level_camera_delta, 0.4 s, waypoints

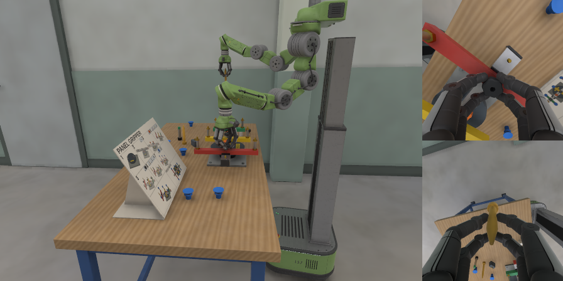R 103 203 2103, 0 100 0, 95 0 -32, 11, tips 19 -13 147, 18 14 147, -18 6 144, -18 -6 144. L 60 435 1162, 1 100 1, -85 1 -53, 14, tips 20 14 146, 18 -16 146, -18 -12 145, -18 12 145. Base. Camera 572, -1 33 94, 100 2 0

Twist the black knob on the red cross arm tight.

R501500500500500500489t500510496i501486495m500494498r500506498 L501499499500598502487t498479490i502531484m502527486r502473486 B500500500
